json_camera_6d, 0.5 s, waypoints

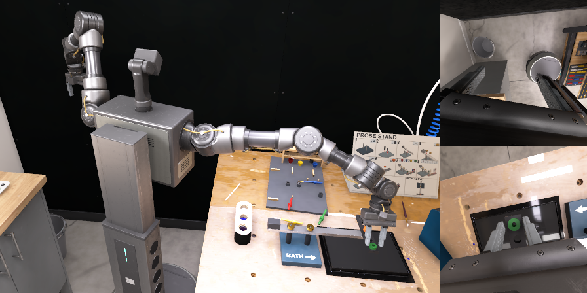R 559 348 1281, -5 98 20, -100 -6 5, 37. L -731 -267 1850, -2 86 51, 92 22 -32, 110. Base. Camera 1083, 2 -86 -51
{"right": {"position": [0.559, 0.348, 1.281], "rotation": [-0.060, 0.194, -0.979, -0.997, -0.064, 0.049], "gripper": 0.037}, "left": {"position": [-0.731, -0.267, 1.850], "rotation": [0.391, -0.465, 0.795, 0.920, 0.220, -0.324], "gripper": 0.110}, "base": [0.000, 0.000, 0.000]}

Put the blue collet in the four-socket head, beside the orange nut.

{"right": {"position": [0.549, 0.261, 1.373], "rotation": [0.464, 0.350, -0.814, -0.886, 0.194, -0.422], "gripper": 0.032}, "left": {"position": [-0.731, -0.267, 1.850], "rotation": [0.391, -0.465, 0.795, 0.920, 0.220, -0.324], "gripper": 0.110}, "base": [0.000, 0.000, 0.000]}
